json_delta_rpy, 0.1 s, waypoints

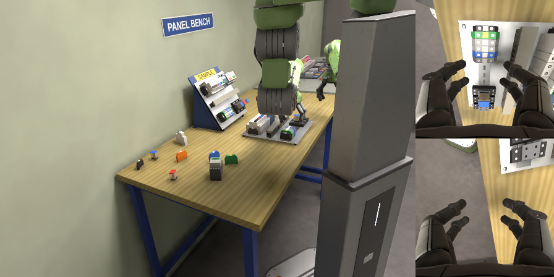R 405 -418 129, 0 1 -100, 93 36 1, 65, tips 19 -40 146, 18 40 146, -18 40 147, -18 -40 146. L 379 -133 91, 0 0 -100, 87 50 0, 67, tips 18 41 147, 18 -41 147, -18 -39 147, -18 39 147. Base. Camera -576 737 614, 83 -36 -42, -44 -89 -10

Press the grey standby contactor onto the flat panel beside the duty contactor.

{"right": {"position": {"x": 0.9, "y": -0.4, "z": -0.6}, "thumb": {"thumb_x": 0.0, "thumb_y": -0.8, "thumb_z": 0.0}, "index": {"index_x": 0.0, "index_y": -0.4, "index_z": -0.2}, "middle": {"middle_x": 0.0, "middle_y": -0.1, "middle_z": -0.2}, "ring": {"ring_x": 0.0, "ring_y": -0.3, "ring_z": 0.0}}, "left": {"position": {"x": 0.3, "y": -0.2, "z": -0.4}, "rotation": {"roll": 0.0, "pitch": 0.2, "yaw": 0.7}, "grip": 0.51, "thumb": {"thumb_x": 0.1, "thumb_y": -0.2, "thumb_z": -0.1}, "index": {"index_x": 0.0, "index_y": 0.6, "index_z": 0.1}, "middle": {"middle_x": 0.0, "middle_y": -0.9, "middle_z": 0.3}, "ring": {"ring_x": 0.0, "ring_y": 0.5, "ring_z": 0.0}}, "base": {"forward": 0.1, "left": -0.1, "turn_left": 0.0}}
